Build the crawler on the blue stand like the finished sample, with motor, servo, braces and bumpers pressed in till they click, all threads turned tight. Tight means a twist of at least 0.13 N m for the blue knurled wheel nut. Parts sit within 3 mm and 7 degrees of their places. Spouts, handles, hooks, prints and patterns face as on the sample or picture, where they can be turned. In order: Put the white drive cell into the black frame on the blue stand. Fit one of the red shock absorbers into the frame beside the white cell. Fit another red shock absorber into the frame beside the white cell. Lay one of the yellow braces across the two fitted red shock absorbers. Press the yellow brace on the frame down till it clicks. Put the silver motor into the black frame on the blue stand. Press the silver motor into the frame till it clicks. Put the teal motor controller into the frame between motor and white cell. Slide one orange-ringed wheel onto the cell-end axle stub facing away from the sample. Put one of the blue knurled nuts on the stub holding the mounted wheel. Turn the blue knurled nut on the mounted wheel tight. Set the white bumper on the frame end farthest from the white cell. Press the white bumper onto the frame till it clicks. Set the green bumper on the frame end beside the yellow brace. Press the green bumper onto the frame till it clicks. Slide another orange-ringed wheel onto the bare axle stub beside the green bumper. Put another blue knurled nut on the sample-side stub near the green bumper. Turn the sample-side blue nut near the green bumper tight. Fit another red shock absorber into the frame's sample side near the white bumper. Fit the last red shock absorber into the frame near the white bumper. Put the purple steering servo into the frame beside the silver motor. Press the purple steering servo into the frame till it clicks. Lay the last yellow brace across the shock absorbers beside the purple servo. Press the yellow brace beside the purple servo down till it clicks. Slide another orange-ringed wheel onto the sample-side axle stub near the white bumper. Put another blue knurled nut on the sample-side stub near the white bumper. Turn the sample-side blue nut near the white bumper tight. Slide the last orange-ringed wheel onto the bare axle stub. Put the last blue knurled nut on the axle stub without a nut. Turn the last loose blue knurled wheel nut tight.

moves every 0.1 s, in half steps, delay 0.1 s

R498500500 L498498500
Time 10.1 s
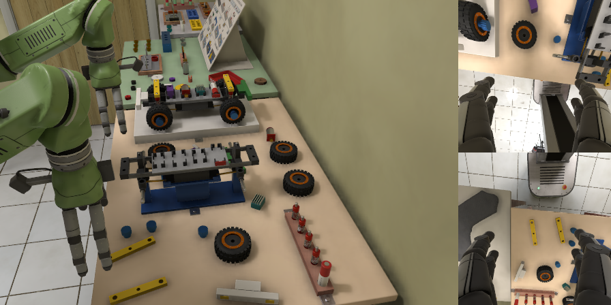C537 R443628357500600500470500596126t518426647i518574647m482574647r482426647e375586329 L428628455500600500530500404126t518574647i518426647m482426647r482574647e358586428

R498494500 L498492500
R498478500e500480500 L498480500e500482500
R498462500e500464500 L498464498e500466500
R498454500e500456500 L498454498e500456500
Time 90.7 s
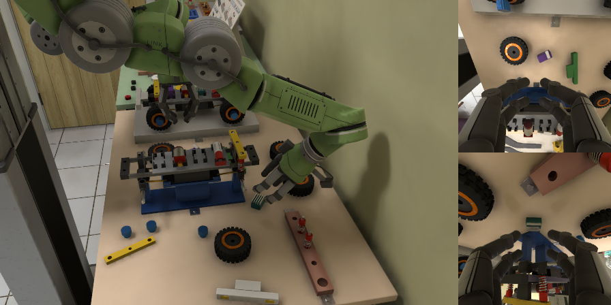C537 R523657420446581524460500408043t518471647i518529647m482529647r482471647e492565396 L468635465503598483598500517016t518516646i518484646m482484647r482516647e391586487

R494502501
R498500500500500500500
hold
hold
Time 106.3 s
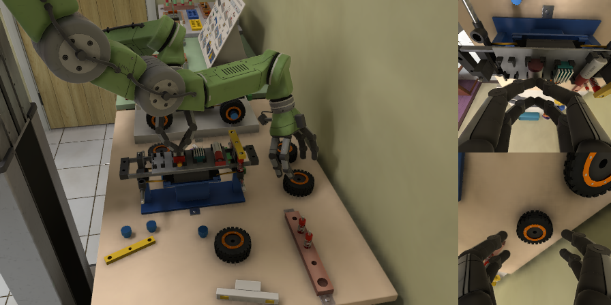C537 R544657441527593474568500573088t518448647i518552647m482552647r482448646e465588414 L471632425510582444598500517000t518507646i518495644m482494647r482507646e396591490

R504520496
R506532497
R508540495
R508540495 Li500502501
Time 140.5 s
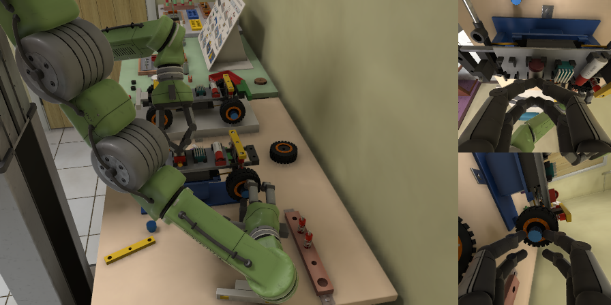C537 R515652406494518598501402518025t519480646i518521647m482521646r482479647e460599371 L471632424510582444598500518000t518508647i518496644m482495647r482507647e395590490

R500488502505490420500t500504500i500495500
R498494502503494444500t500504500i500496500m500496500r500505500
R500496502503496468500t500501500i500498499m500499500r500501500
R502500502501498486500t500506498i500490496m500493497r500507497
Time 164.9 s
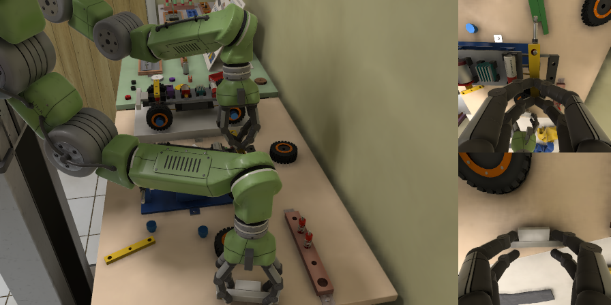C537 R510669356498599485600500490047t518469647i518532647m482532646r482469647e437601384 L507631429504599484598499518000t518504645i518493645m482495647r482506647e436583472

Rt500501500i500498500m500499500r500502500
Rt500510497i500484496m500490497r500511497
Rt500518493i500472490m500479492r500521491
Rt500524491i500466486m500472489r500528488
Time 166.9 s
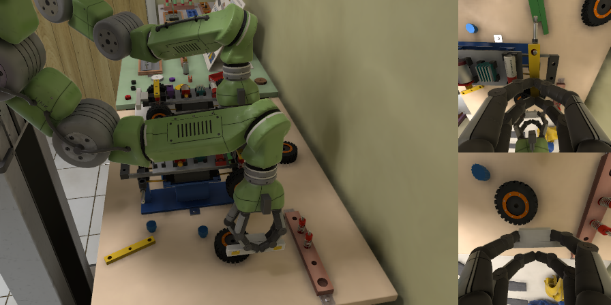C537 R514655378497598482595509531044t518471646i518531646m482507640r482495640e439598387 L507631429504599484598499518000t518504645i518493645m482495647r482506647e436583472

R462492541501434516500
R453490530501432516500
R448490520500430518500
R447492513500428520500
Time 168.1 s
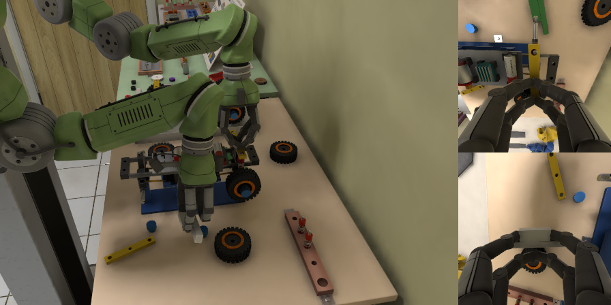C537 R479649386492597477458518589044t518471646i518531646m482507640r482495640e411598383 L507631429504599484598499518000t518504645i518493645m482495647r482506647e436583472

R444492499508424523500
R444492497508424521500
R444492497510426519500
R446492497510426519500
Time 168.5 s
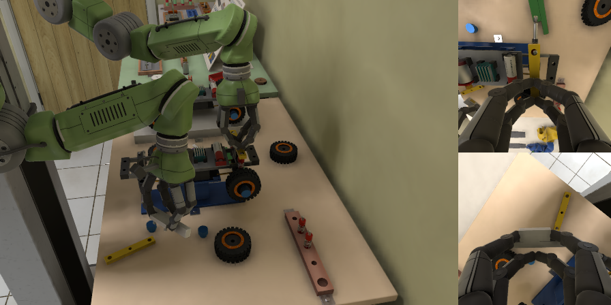C537 R467647385490597478416503554044t518471646i518531646m482507640r482495640e400596380 L507631429504599484598499518000t518504645i518493645m482495647r482506647e436583472

R446492497510424519500
R444492499512424519500
R444490501514426519500
R446490501515424517500
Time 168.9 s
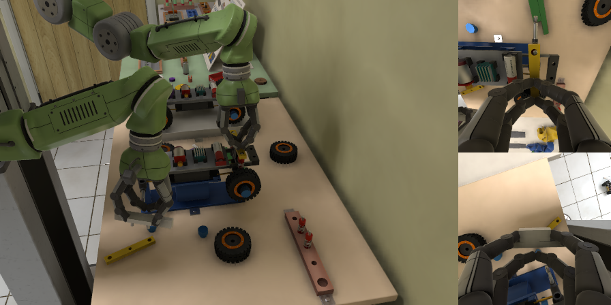C537 R454645385489598481401488500044t518471646i518531646m482507640r482495640e389593376 L507631429504599484598499518000t518504645i518493645m482495647r482506647e436583472

R446490503515424515500
R445490507515426515500
R447488511515424515500
R450486516517424514500
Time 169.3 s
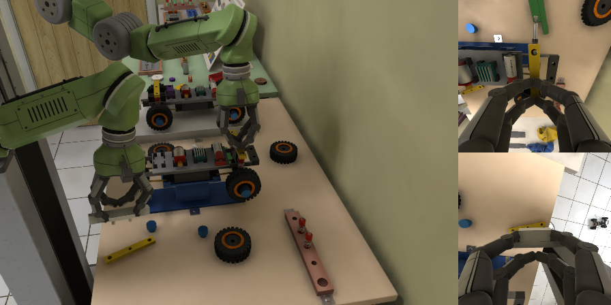C537 R442642387488598485418482446044t518471646i518531646m482507640r482495640e379588369 L507631429504599484598499518000t518504645i518493646m482495647r482506647e436583472

R454484522517426512500
R457484530517428512500
R466482541517430510500
R477480552517432510500
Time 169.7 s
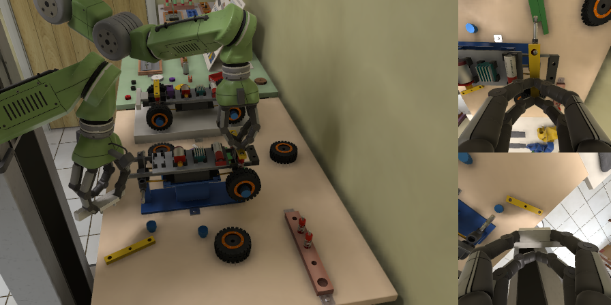C537 R433639393487599491459486410044t518471646i518531646m482507640r482495640e381583352 L506631429504599484598499518000t518504646i518493646m482495647r482506647e436583472

R490480563517436508500
R503480575515440507500e591538494 L498522502e496506504
R513482583514448505500e586544528
R518484588512458503500
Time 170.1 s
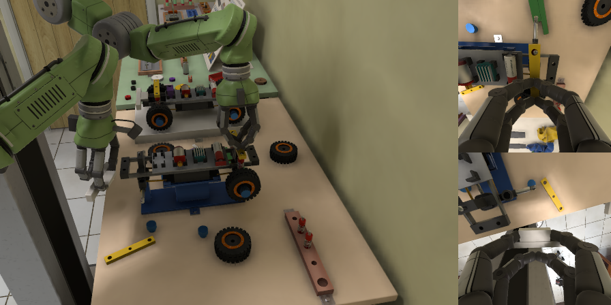C537 R432634408486599495503496400044t518471646i518531646m482507640r482495640e401589348 L506631429504599484598499518000t518504646i518493646m482495647r482506647e436583472

R515494576508472503500
R511506557506486503500
R507512533504494500500
R507512515
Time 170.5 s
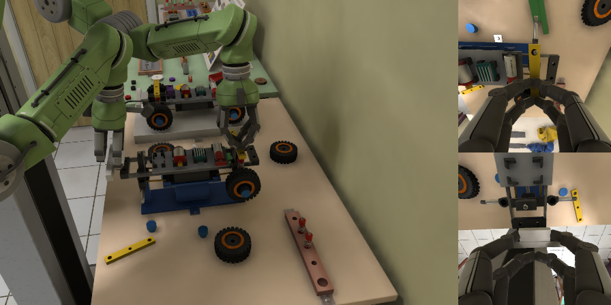C537 R434635420485599497517500401044t518471646i518531646m482507640r482495640e410593356 L507631429504599484598499518000t518504646i518493646m482495647r482506647e436583472

R503508506
hold
hold
hold
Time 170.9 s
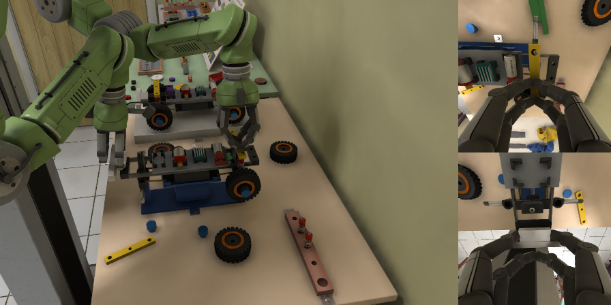C537 R434636421486599498517500401044t518471646i518531646m482507640r482495640e411594356 L507631429504599484598499518000t518504646i518493646m482495647r482506647e436583472

hold
hold
hold
hold
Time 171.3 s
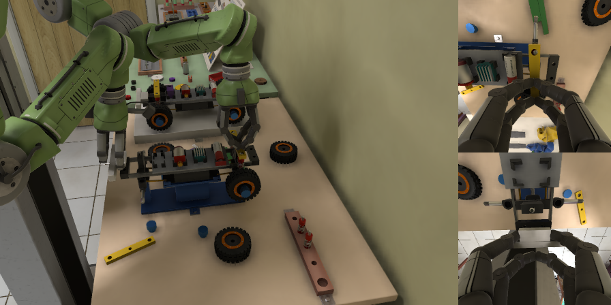C537 R434636421486599498517500401044t518471646i518531646m482507640r482495640e411594356 L507631429504599484598499518000t518504646i518493646m482495647r482506647e436583472

hold
hold
R504502502500500504500
R506504505497500506500
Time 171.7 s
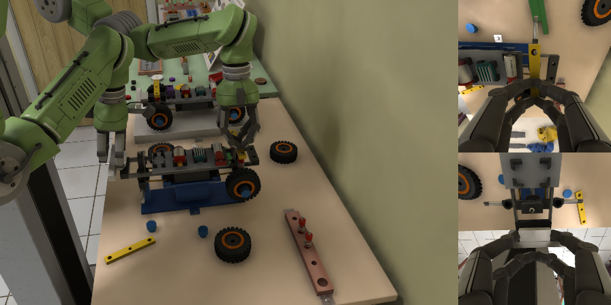C537 R434636421485599498517500401044t518471646i518531646m482507640r482495640e410594356 L507631429504599484598499518000t518504646i518493646m482495647r482506647e436583472

R506506505
R504508502500500502500
R502508502
R502506500
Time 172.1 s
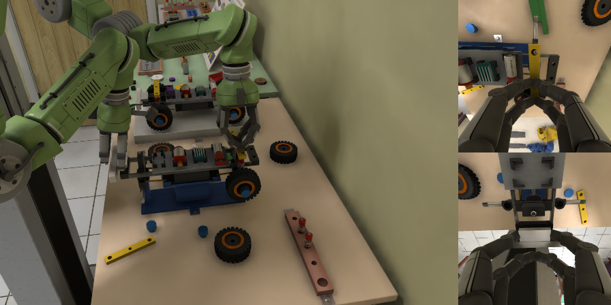C537 R435638421483598497517500401044t518471646i518531646m482507640r482495640e410594358 L507631429504599484598499518000t518504646i518493646m482495647r482506647e436583472

R502506500
hold
hold
hold
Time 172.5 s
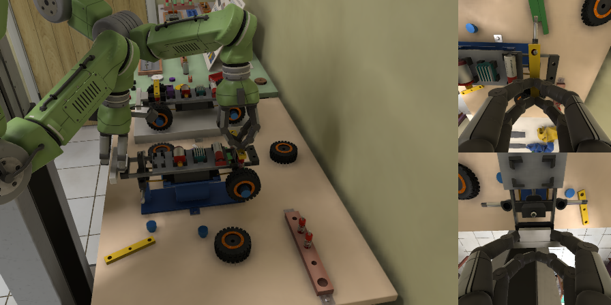C537 R435638421483598497517500401044t518471646i518531646m482507640r482495640e410595358 L507631429504599484598499518000t518504646i518493646m482495647r482506647e436583472

hold
R502502500
R502506500t500519494i500471490m500493497r500506497
R502506500t500507499i500490498m500498499r500502499
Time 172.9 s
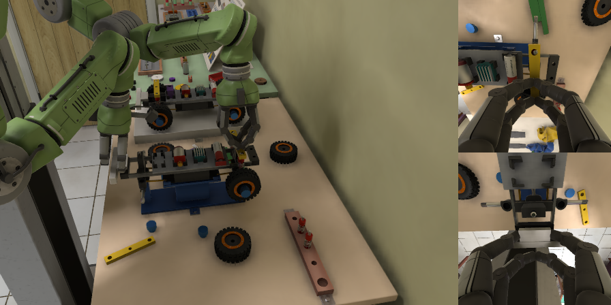C537 R435639421483598497517500401044t518471646i518531646m482507640r482495640e410595358 L506631429504599484598499518000t518504646i518493646m482495647r482506647e436583472

R502504500t500499500i500501500m500501500r500499500
Rt500499500m500501500r500499500
Rt500499499i500502500m500502500r500498500
Rt500499500i500503501m500502500r500498500
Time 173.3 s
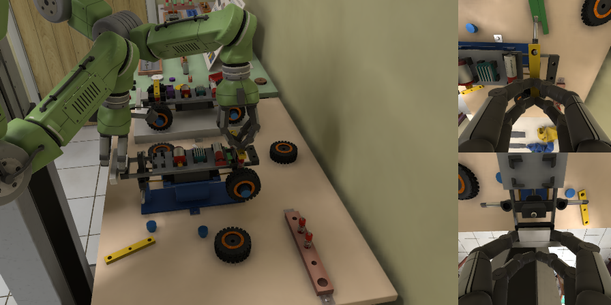C537 R435639421483599497517500401048t518468647i518532646m482509640r482494640e410595358 L506631429504599484598499518000t518504646i518493646m482495647r482506647e436583472

Rt500495500i500507501m500509502r500491502
Rt500493500i500509501m500519505r500480505
Rt500495500i500510501m500520505r500477505
Rt500499500i500510501m500517504r500481504
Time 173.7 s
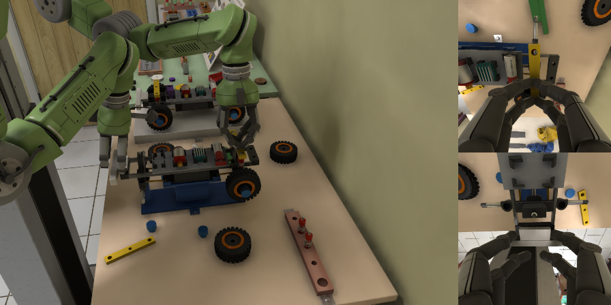C537 R435639421483598497517500401059t518462646i518537647m482524644r482478644e410595357 L507631429504599484598499518000t518504646i518493646m482495647r482506647e436583472

Rt500503500i500503500m500510502r500489502
R504492500i500497500r500494501
R504480500t500501500i500499500m500500501r500499501
R504476502t500505500i500495500m500493501r500506501
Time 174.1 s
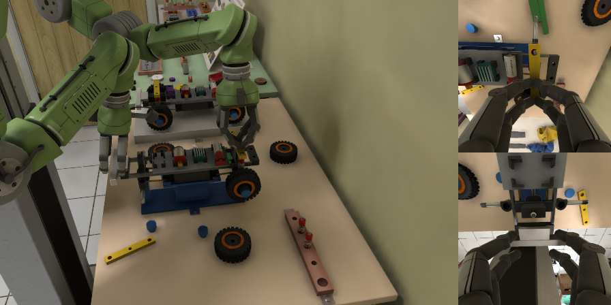C537 R435637421483598497517500401059t518464647i518540647m482533646r482467646e410594358 L507631429504599484598499518000t518504646i518493646m482495647r482506647e436583472

R506478501t500510500i500491499m500488500r500511500
R506486501t500512500i500488500m500488500r500512500
Rt500512500i500488500m500487500r500512500
Rt500512500i500488500m500495500r500505500
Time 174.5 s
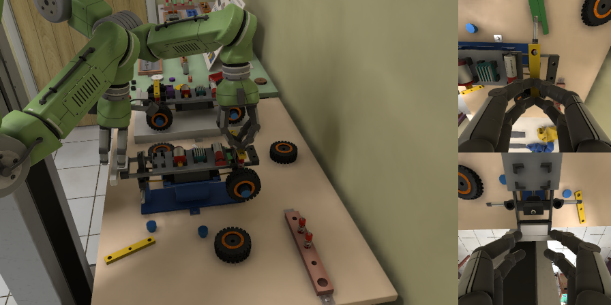C537 R435634421483598497517500401037t518476647i518529647m482521647r482479647e410592358 L507631429504599484598499518000t518504646i518493646m482495647r482506647e436583472

R502502500t500505500i500488500m500494500r500505500
Rt500505500i500489500r500504500
Rt500505498i500493498m500489497r500510497
Rt500519492i500477489m500473487r500527487
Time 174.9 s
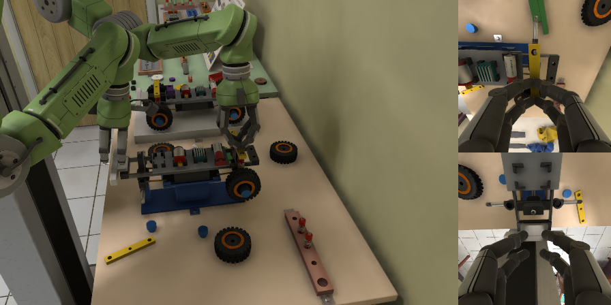C537 R435634421483598497517500401017t518484646i518517646m482514647r482485646e410592358 L507631429504599484598499518000t518504646i518493646m482495647r482506647e436583472

R502502500t500502499i500496499m500497499r500503499
Rt500509497i500484495m500489495r500512495
Rt500491504i500508505m500510504r500492504
R502504500
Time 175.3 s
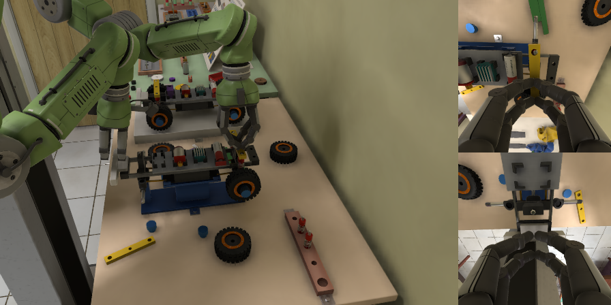C537 R435635421483598497517500401000t518492644i518506643m482506644r482493643e410592358 L507631429504599484598499518000t518504646i518493646m482495647r482506647e436583472

R502510500m500509503r500492503
R504514502
R504514502
R502514500
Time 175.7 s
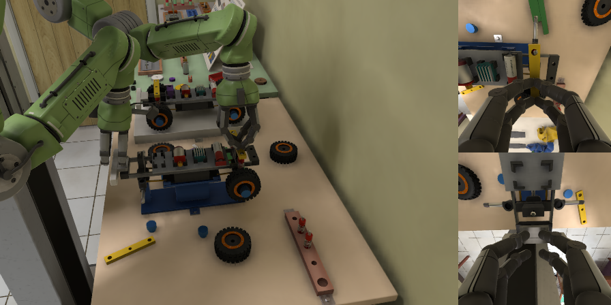C537 R435637421483598497517500401013t518485646i518514646m482515647r482486646e410594358 L506631429504599484598499518000t518504646i518493646m482495647r482506647e436583472

R502516500
R502522498i500501501
R504526498
R504526498t500500501i500500501m500497499r500503499
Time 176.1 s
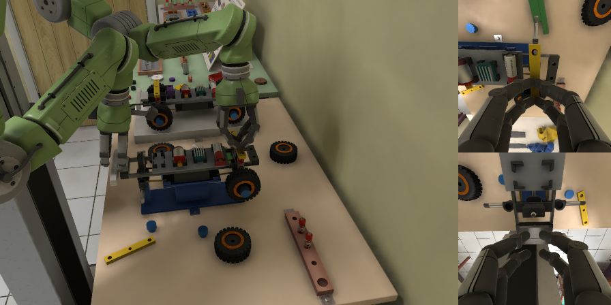C537 R435637422484599498517501401013t518486645i518515645m482515647r482485646e410595358 L506631429504599484598498518000t518504646i518494646m482495647r482506647e436583472

R504526498t500506498i500490497m500487495r500512495
Rt500514495i500479492m500477489r500523490
Rt501519491i500471486m500472484r500528484
Rt501514494i500479490m500480488r500520489
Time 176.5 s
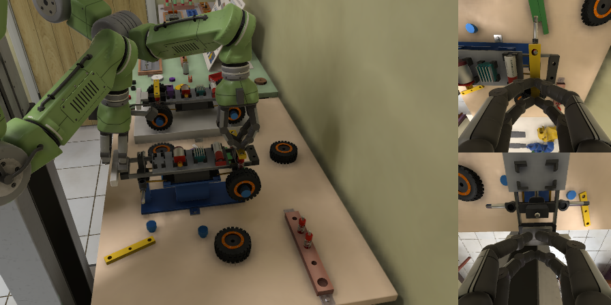C537 R435638423484599499517502402000t517492642i518503641m482506643r482495643e410595358 L506631429504599483598498518000t518504646i518494646m482495647r482506647e436583472

Rt501492506i500512506m500509504r500490504
Rt501490507
Rt502488507
Rt502487507i500511505
